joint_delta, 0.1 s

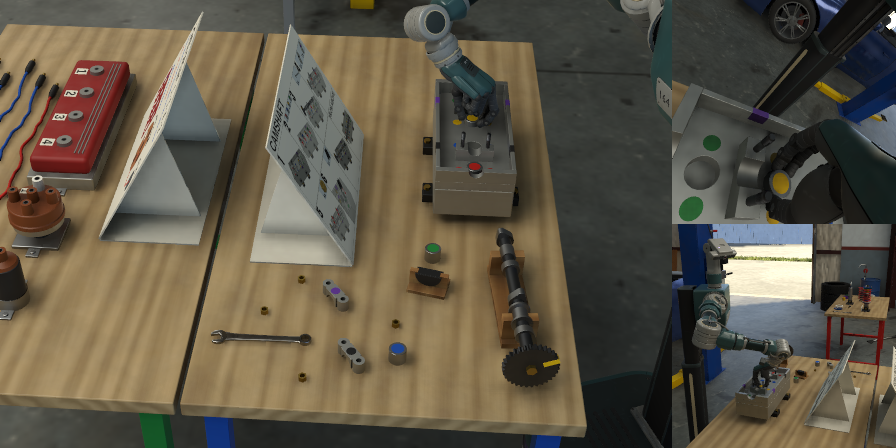R joints 47 86 -67 106 113 -92 -124, 299 -364 115, 0 0 -100, -77 64 0, 24, tips 14 26 124, 24 65 126, 6 66 125, -11 43 56, -22 42 51. Torso joints 754. Base. Camera 1044 1258 1308, -21 -74 -64, -96 27 0

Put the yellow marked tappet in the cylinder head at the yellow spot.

R501501501501500499500502t500499500i500501500m500501500r500500500l500500500 B500500500
